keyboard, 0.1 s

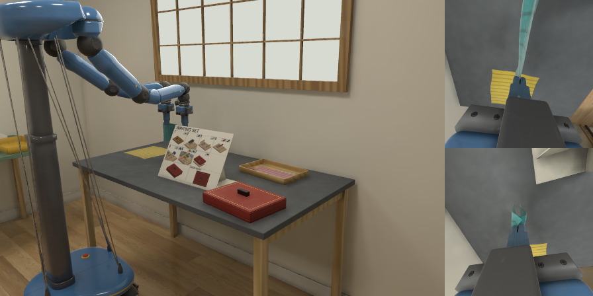R -232 425 2230, 0 100 0, -69 0 -72, 2. L -359 425 2351, 0 100 0, -69 0 -72, 2. Base. Camera 654, 0 25 97, 100 2 0

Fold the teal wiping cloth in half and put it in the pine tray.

R> a12 s5 x1 L> a11 s5 x2
